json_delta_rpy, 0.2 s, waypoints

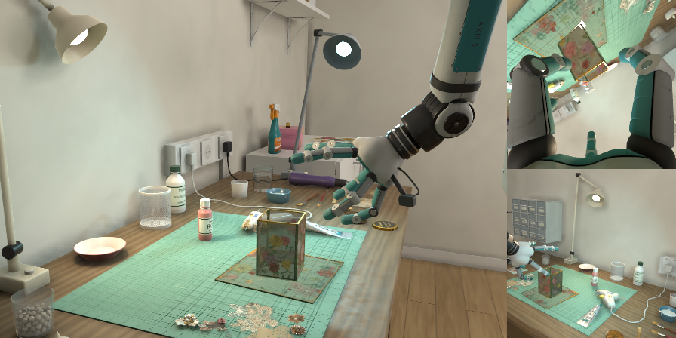R 402 -437 176, 77 6 -63, 63 5 77, 158, tips 0 -59 145, 70 -22 147, 64 89 136, -64 89 136, -70 -23 147. Camera 237 392 391, 35 -91 -20, -93 -36 1

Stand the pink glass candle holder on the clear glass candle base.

{"done": true}
